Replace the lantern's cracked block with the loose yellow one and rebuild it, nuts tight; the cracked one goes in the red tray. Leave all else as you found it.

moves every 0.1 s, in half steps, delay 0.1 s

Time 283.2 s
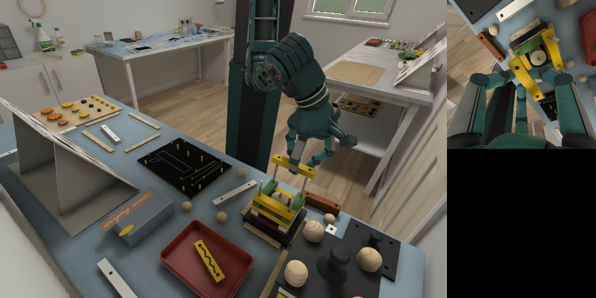C536 R548584353500600500401500514024t500480651i520512652m484509651e530550417

R501516503
R500518500
R500520500
R500518500
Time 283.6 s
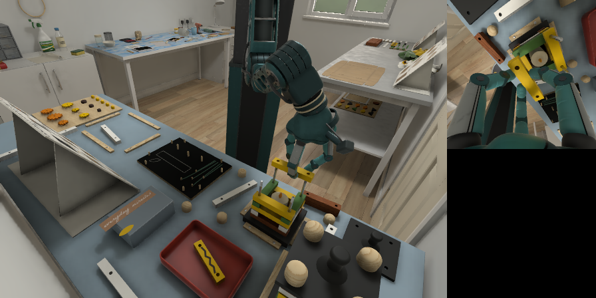C536 R548587354500600500401500515024t500480651i520512652m484509651e530551419

R500510500
R500502500
hold
R500500500
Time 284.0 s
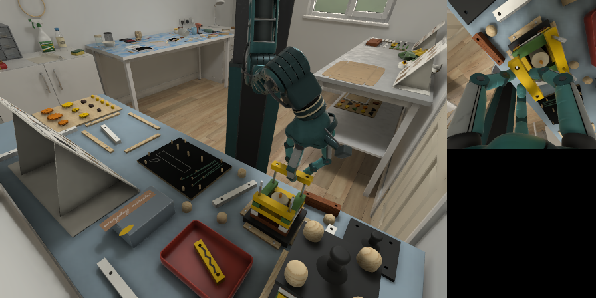C536 R548589354500600500401500515024t500480651i520512652m484509651e530551419

hold
R501502498
R501506498
R501506503
R499504504
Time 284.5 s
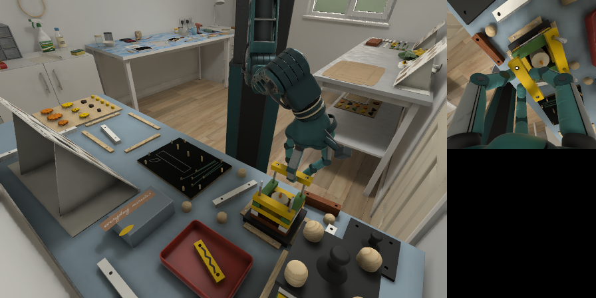C536 R548590354500600500401500515024t500480651i520512652m484509651e530551420

hold
R498502499
R499504497
R499504496
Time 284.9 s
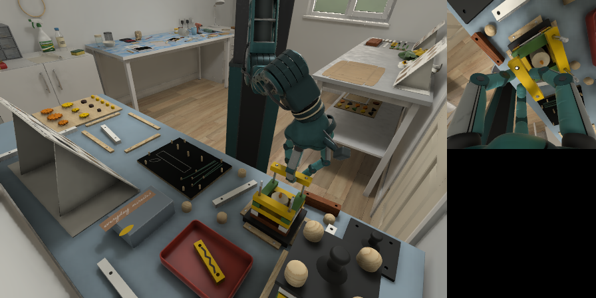C536 R548591354500600500401500515024t500480651i520512652m484509651e530551420

R501504498
R500504500t500501500i495497499m502499500
Ri496497499m501499500
R500502500
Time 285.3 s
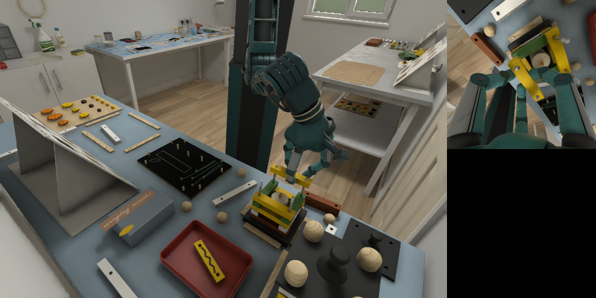C536 R548592354500600500401500515025t500480651i521512653m484509651e530551420

hold
hold
R500520500
R500540500
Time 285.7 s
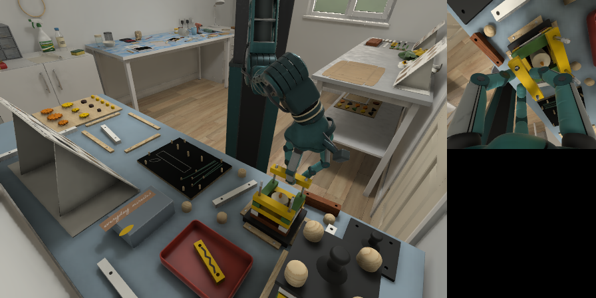C536 R548592354500600500401500515025t500480652i521512653m484509652e530551420

R500546500499500502500
R500542500
R500526500
hold
